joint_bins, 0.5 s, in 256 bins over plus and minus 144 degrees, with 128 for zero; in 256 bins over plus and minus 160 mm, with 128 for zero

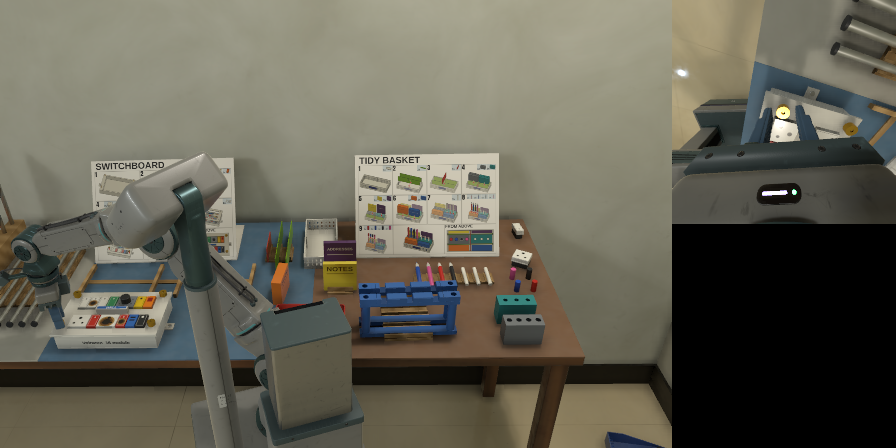R joints -46 39 13 72 -9 70 -35, 420 492 75, 1 0 -100, 100 7 1, 32. Torso joints 318. Base. Camera -884 161 1064, 81 -24 -54, -30 -95 -2

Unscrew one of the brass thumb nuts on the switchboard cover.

121 128 116 128 136 128 180 75 128 128 128 128
